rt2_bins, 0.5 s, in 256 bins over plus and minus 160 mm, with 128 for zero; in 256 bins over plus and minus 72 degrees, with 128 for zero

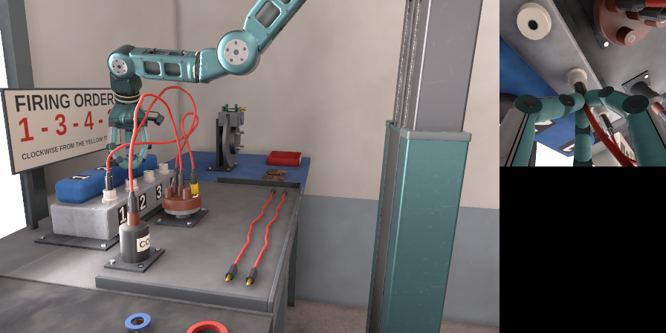R 548 41 940, -12 26 -96, -48 83 29, 3, tips 0 -7 147, 10 6 150, -9 5 149. Base. Camera 98 814 1130, 19 -96 -22, -98 -19 2

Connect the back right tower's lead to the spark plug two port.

0 128 127 145 128 128 128 241 128 116 140 141 135 148 114 136 148 128 128 128
